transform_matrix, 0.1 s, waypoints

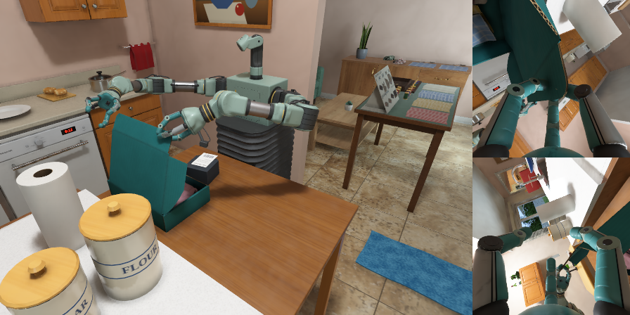R 753 -208 330, 74 64 -21, -59 48 -65, 69, tips 0 -43 146, 37 21 146, -37 21 146. L 709 120 328, 70 -60 -39, 69 71 17, 4, tips 0 7 146, 10 -8 145, -11 -1 147. Base. Camera 1183 840 710, -66 -56 -50, -64 77 -1
right matrix: 0.311 -0.591 0.744 0.753 -0.603 0.482 0.635 -0.208 -0.734 -0.647 -0.206 0.330; gripper: 0.069; thumb: 0.000 -0.043 0.146; index: 0.037 0.021 0.146; middle: -0.037 0.021 0.146
left matrix: -0.174 0.689 0.704 0.709 0.385 0.705 -0.596 0.120 -0.906 0.167 -0.388 0.328; gripper: 0.004; thumb: 0.000 0.007 0.146; index: 0.010 -0.008 0.145; middle: -0.011 -0.001 0.147
base: 0.000 0.000 0.000

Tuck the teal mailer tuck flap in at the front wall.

right matrix: 0.392 -0.568 0.723 0.743 -0.617 0.421 0.665 -0.208 -0.682 -0.707 -0.185 0.323; gripper: 0.070; thumb: 0.000 -0.044 0.147; index: 0.038 0.022 0.147; middle: -0.038 0.022 0.146
left matrix: 0.072 0.621 0.780 0.701 0.398 0.700 -0.594 0.120 -0.915 0.353 -0.197 0.301; gripper: 0.000; thumb: 0.000 -0.005 0.139; index: -0.004 0.002 0.137; middle: 0.012 0.006 0.135
base: -0.001 -0.001 0.000
